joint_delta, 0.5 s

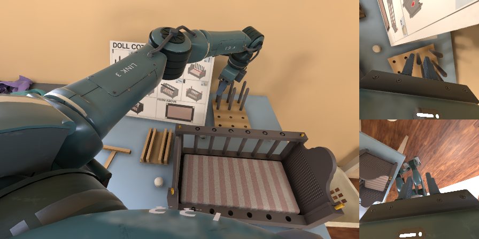R joints 116 60 -99 93 -65 112 -128, 409 -327 300, -24 6 -97, -25 -97 0, 35. L joints 92 11 -109 33 -87 88 -67, 642 239 125, -1 26 -96, 100 3 0, 25. Torso joints 322. Base. Head 36 45. Camera 95 48 512, 57 42 -71, 59 -81 0

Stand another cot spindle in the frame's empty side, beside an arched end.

L488494499490498491498475 B500500500
